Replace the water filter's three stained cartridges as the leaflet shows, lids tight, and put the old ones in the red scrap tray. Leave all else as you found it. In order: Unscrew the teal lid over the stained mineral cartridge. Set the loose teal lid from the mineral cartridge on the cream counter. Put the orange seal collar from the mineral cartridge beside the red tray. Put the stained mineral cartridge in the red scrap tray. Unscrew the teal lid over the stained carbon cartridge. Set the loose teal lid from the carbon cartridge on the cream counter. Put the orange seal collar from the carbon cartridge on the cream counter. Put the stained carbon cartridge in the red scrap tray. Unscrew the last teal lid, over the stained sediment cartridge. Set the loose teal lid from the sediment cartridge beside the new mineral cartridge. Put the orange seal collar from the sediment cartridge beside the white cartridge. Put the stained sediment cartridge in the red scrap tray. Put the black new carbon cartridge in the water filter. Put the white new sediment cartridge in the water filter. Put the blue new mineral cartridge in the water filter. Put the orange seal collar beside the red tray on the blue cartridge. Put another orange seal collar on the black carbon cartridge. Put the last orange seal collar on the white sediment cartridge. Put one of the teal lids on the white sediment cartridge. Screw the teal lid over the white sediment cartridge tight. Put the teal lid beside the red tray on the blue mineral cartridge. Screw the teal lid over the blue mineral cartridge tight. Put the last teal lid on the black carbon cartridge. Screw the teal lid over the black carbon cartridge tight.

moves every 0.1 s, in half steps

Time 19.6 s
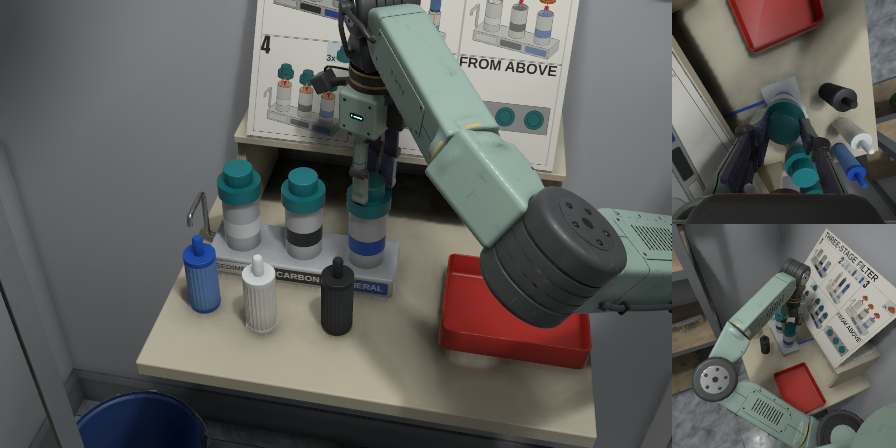C541 R513654451500600500458500409038e548613370

R499500501500384500500e499500501
R499500501500386500500e500498503
R499500501500386500500e500500500
R499500501500384500500e499502499
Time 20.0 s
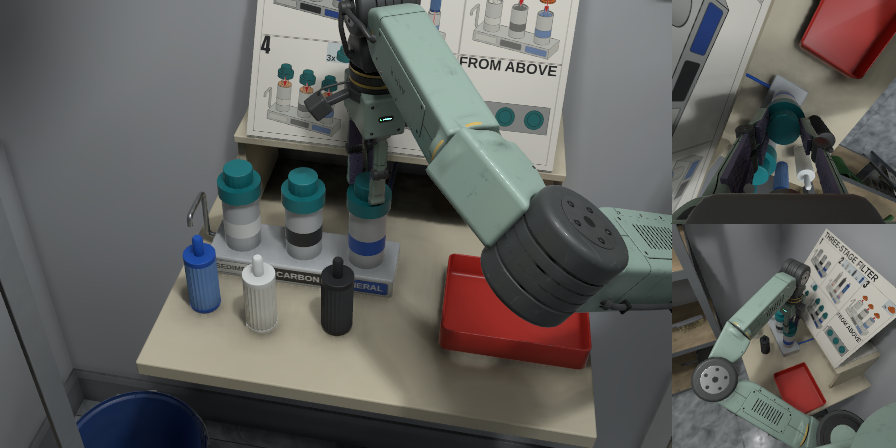C541 R513654451500600500529500404038e548612370

R499500501500388500500e501496501
R499500501499390501500e501498501
R499500501500402500510e501498501
R499500501500438500509
